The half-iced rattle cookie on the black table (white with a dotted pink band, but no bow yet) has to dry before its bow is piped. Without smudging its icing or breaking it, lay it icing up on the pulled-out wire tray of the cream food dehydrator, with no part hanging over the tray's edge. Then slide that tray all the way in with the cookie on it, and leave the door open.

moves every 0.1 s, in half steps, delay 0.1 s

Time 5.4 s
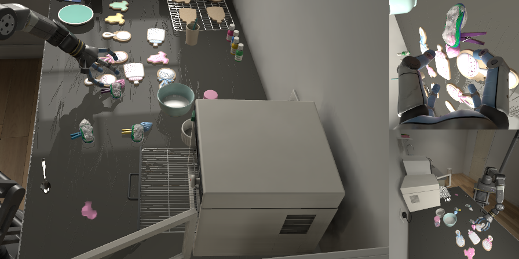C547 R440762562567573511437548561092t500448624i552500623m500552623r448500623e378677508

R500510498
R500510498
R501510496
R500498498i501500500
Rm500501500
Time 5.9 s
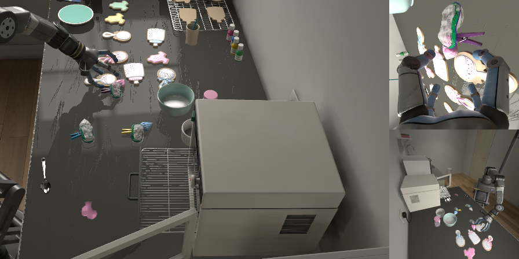C547 R440764562567573511437548561091t500448624i552500623m500552623r448500623e378679508

Ri502500500
hold
Rm500501500
hold
R499498496t500505500i495500500m500495500r505500500
R494498497
R493500497i495500500m500495500r505500500
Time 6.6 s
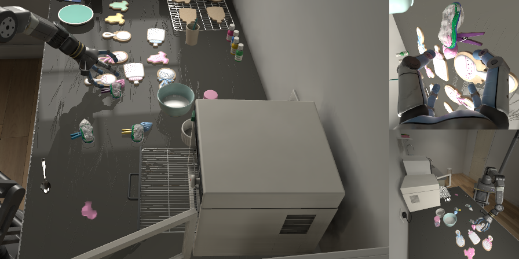C547 R440764562567573511437548561088t500450624i551500623m500551623r449500623e378678508

Ri496500500m500496500r504500500
R498498498t500501500
Rt500501500
Ri495500500m500496500r504500500
Rt500505499i489500499m500489499r511500499
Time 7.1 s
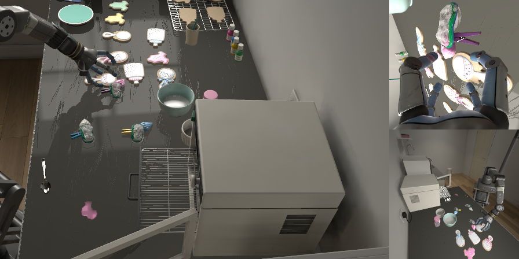C547 R439764562567573511437548561080t500453624i546500623m500546623r454500623e378678508

R498498498t500509499i484500498m500484498r515500498
R496500497t500510499i484500498m500484498r515500498
Rt500508499r511500498
Rt500504499r506500499
Ri485500497m500485497
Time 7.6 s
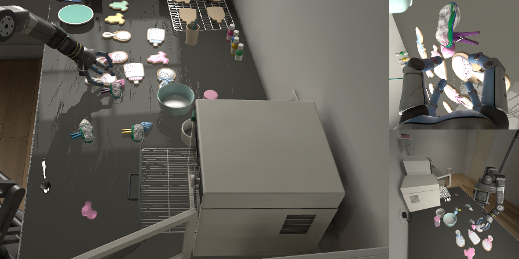C547 R438764562567573511437548561064t500464622i542500623m500542623r472500621e378678508

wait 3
R501498496
R501496496
R501490496
R498482498
R496466497
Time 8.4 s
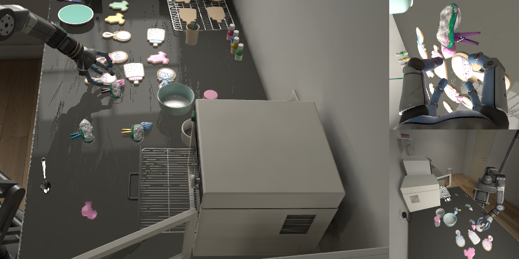C547 R438763562567573511437548561064t500464622i542500623m500542623r472500621e378676508

R493450493
R498428479500502500500
R509416463500504500500
R527428442500508500500
R543448425500512500500
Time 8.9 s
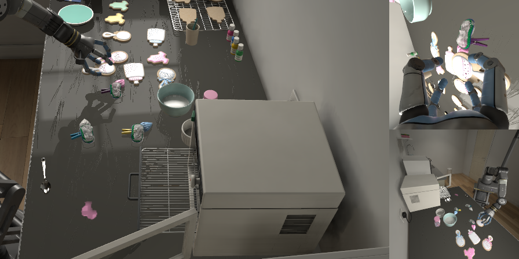C547 R440746555568573510439548563064t500464622i542500623m500542623r472500621e378658504

R553464416500514500500
R555472415500514500500
R555476413498514500500
R555474413498514500500
R555474413500514500500
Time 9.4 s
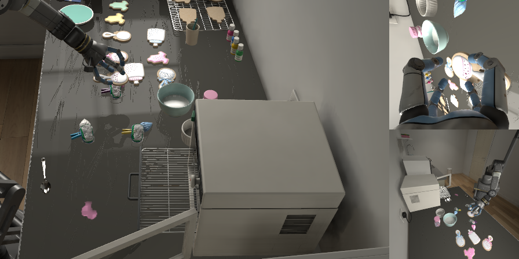C547 R455738533568573501447548570064t500464622i542500623m500542623r472500621e386647494

R555476413500514500500
R555476415500516500500
R555476417500514500500
R555476415498514500500
R555476413498514500500
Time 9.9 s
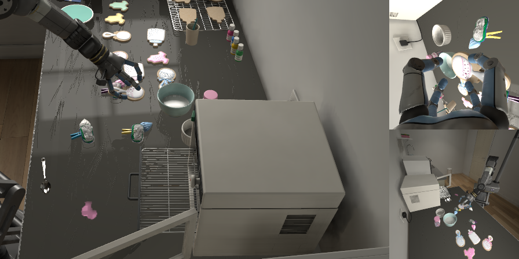C547 R470732510568573492457548576064t500464622i542500623m500542623r472500621e393643483

R555474415500514500500
R555474415500514498500
R551478412500514498500
R548482409500514500500
R544488407500514500500
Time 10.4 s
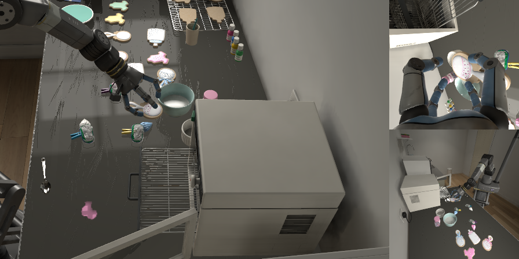C547 R484727487566573484467548581064t500464622i542500623m500542623r472500621e399641471

R539494404498514500500
R531498400498516500500
R527500399500516500500
R525504401500514500500
R527508401500514500500
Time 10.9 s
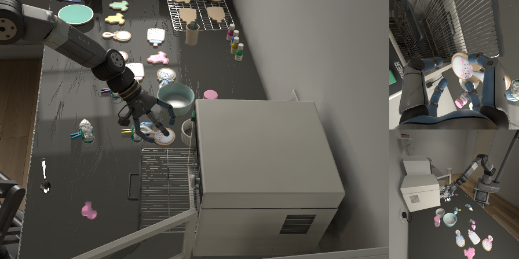C547 R493727460563573475478548585064t500464622i542500623m500542623r472500621e405643460

R530518406500512498500
R533526415500510498500
R528526440500506500500
R519520467
R509510485
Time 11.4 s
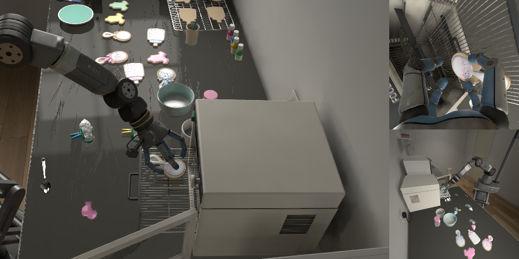C547 R501734442561574470484548586064t500464622i542500623m500542623r472500621e410652452

hold
hold
hold
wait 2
R496498501
hold
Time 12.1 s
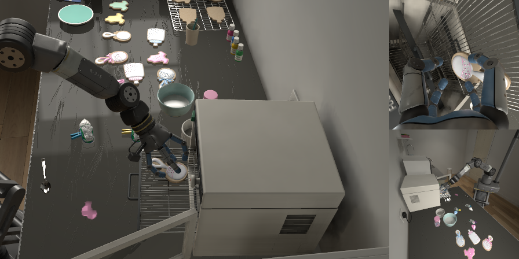C547 R501734441561573470484548586064t500464622i542500623m500542623r472500621e411652452

hold
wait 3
R500502500
R500506500
R500508500
R500508498
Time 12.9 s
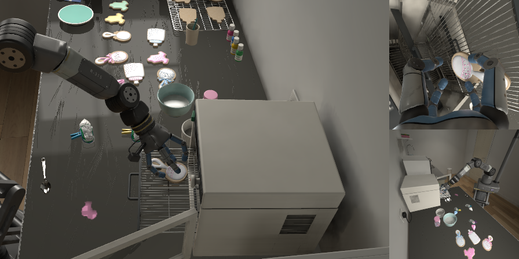C547 R501735442561573470484548586064t500464622i542500623m500542623r472500621e411653452

R500508498
R498508500
R498508500
R498498500
hold
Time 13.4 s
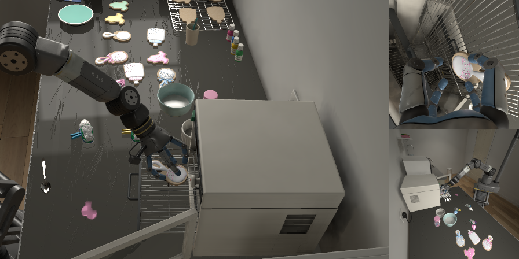C547 R502737442561573470484548586064t500464622i542500623m500541623r472500621e412655452

hold
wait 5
Rt500499501i486500498m500487498r499500501
Rt500495501i492500499m500493499r492500502
Rt500489501i503500500m500503500r483500502
Rt500486501i508500500m500509500r479500502
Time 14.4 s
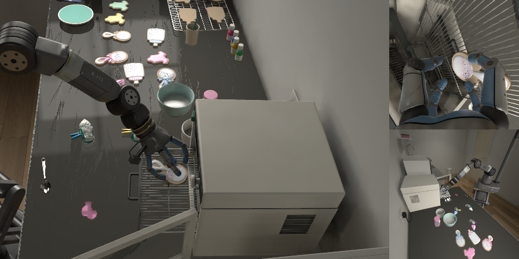C547 R502737442561573470484548586069t500460623i542500623m500542623r466500623e412655452

Ri509500500m500510500
Ri509500500m500511500r490500500
Ri504500500m500509500
Rm500504500
R498496498
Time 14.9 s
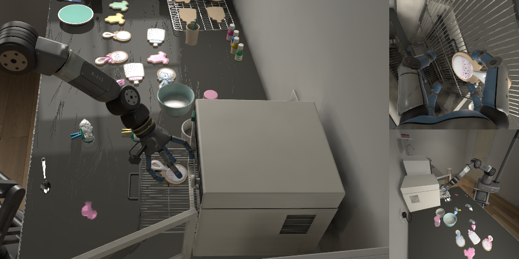C547 R502737442561573470484548586088t500449623i550500623m500551623r450500623e412655452

R496488499
R492476498
R481464494498502498500m500499500
R460462484498504498500
R432472475500504500500m500498500
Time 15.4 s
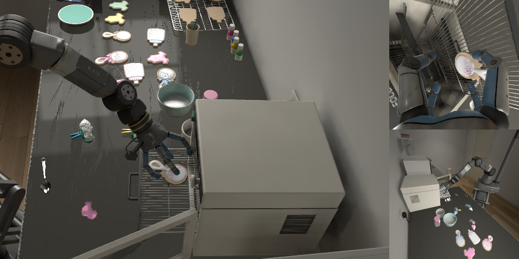C547 R497731440562572469486549586090t500449623i551500623m500552623r449500623e408647452

R407486466
R397496462
R397502462
R397510464503500507500
R400518469506500513500
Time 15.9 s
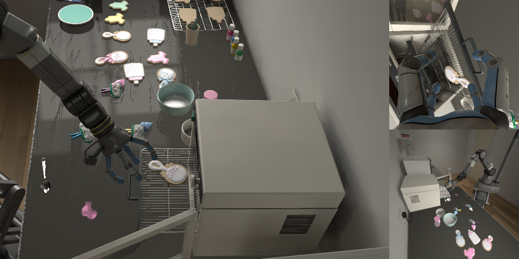C547 R472730431560574470485548587089t500449623i551500623m500551623r449500623e398632447

R410530479512502523500
R421542487515502529500
R432552491516500534500
R451556493515500529500
R480556496511500518500
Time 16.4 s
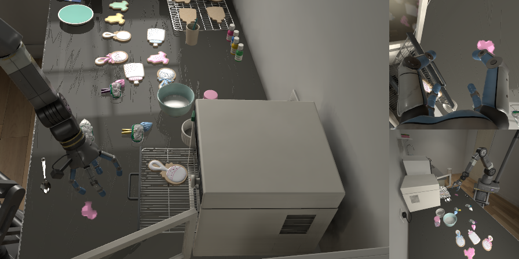C547 R452742428540589479476532592089t500449623i551500623m500551623r449500623e396631442

R504548499504500509500
R508528500
hold
hold
R516496501500500498500
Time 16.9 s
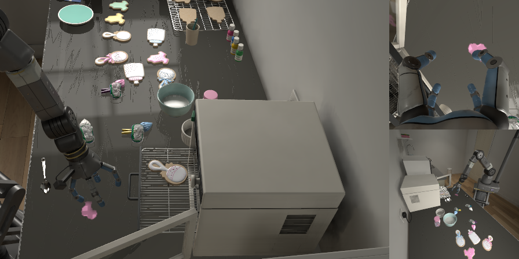C547 R452749428536591481475529592089t500449623i551500623m500551623r449500623e401636441

R534498502
R544500502499500496500
R551500502495500493500
R561500501494500491500
R571500501494500489500
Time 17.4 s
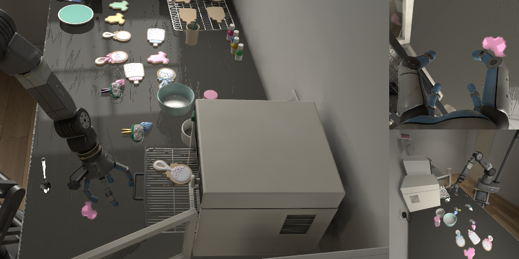C547 R465749428540589479476533592089t500449623i551500623m500551623r450500623e405641442

R579500503494500489500
R583500504494500487500r498500500
R583500504494500487500
R579500503494500487500
R573500502494500489500
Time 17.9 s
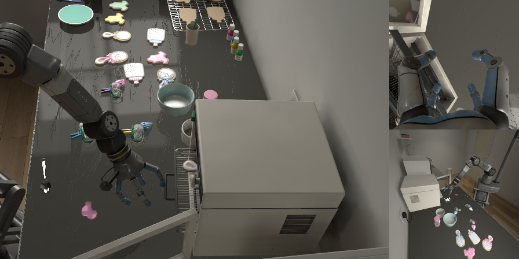C547 R486750429550583474480540590089t500449623i551500623m500551623r450500623e411653444

R565498502496498489500
R553498502496498491500
R539498499497500493500r498500500
R520498500r497500499
R506496499
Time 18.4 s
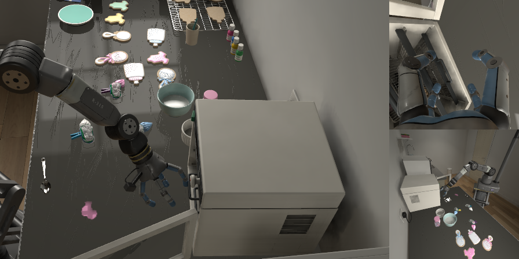C547 R499751430554579472483544588089t500449623i551500623m500551623r450500623e414662445

hold
hold
hold
R500498498
R504498499r498500500
R508498500
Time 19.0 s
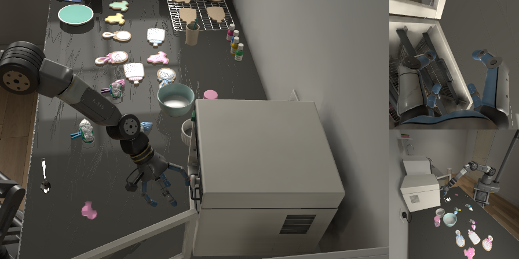C547 R499751430555579472483544588089t500449623i551500623m500551623r449500623e415663445

R510498500
R510498500
R510498500r499500501
R510498500
R510498500
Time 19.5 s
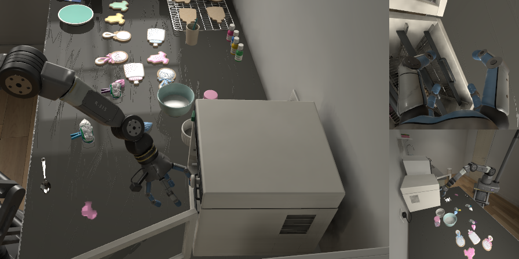C547 R502751430555579472483544588089t500449623i551500623m500551623r448500623e415666446

R510498500
R510498500r499500500
R512498500
R498498500r494500500
Rr491500500
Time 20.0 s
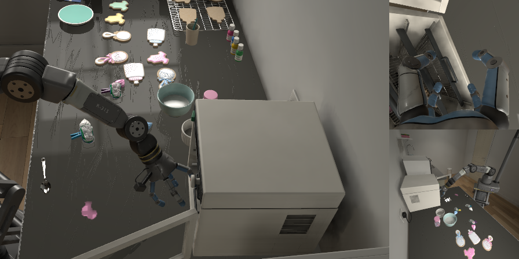C547 R505751430555579472482544588089t500449623i551500623m500551623r456500623e416668446

Rr492500500
Rr492500499
hold
Rr492500499
R496496497r492500499
R478492498502500502500r491500499
R456486498503500505500
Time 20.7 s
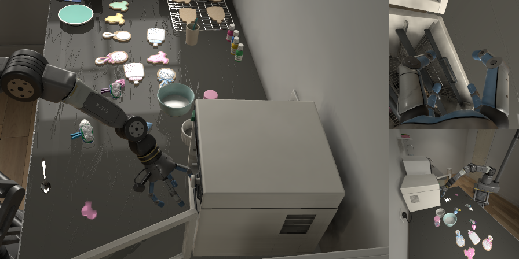C547 R503751430555579472482544588089t500449623i551500623m500551623r449500623e415666445

R429482497505500507500r499500500
R413480496504500509500r504500500
R407480496506500511500r505500501
R409482497506500513500
R423486496504500511500r503500500
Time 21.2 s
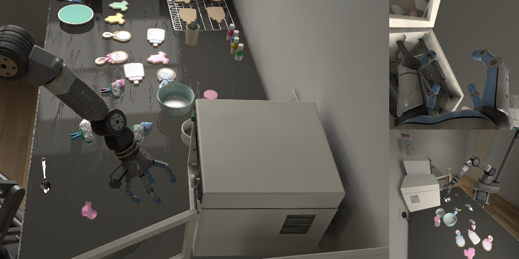C547 R484746429549584476479538590089t500449623i551500623m500551623r447500623e408646444

R444490495503502507500
R470494498503502505500r501500500
R488498500502500502500
hold
hold
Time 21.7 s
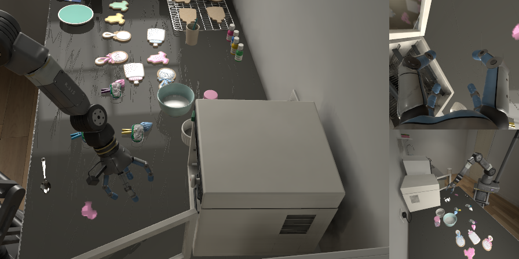C547 R474745429545586477478535591089t500449623i551500623m500551623r449500623e405642443

hold
hold
hold
hold
hold
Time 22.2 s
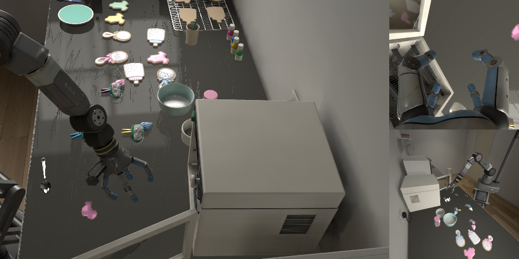C547 R474745429545586477478535591089t500449623i551500623m500551623r449500623e405642443

hold
hold
hold
hold
hold
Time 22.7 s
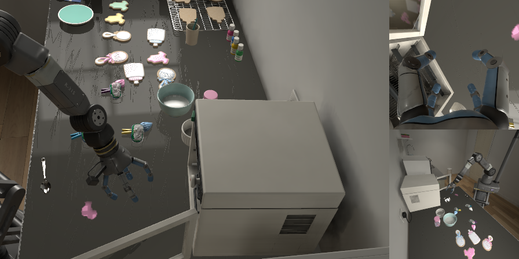C547 R474745429545586477478535591089t500449623i551500623m500551623r449500623e405642443

done
